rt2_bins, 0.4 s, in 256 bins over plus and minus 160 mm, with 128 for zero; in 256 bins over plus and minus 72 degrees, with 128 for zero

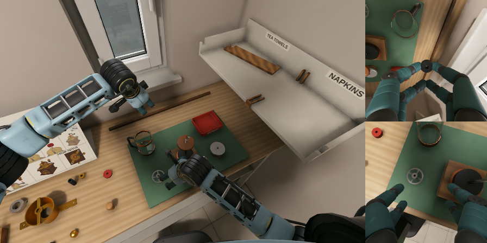R 372 -16 105, 35 27 -89, 59 -80 -1, 78, tips 19 -48 131, 19 47 132, -19 47 131, -19 -47 131. L 586 61 278, 40 -13 -91, 80 53 28, 15, tips 19 16 132, 19 -15 131, -19 -6 128, -19 6 128. Base. Camera 127 -12 760, 59 -10 -80, -16 -99 0

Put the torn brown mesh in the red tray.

0 127 78 176 127 128 116 68 128 128 128 128 128 128 128 128 128 128 128 128 128 128 128 128 128 128 255 128 128 128 128 128 128 128 128 128 128 128 128 128 128 128
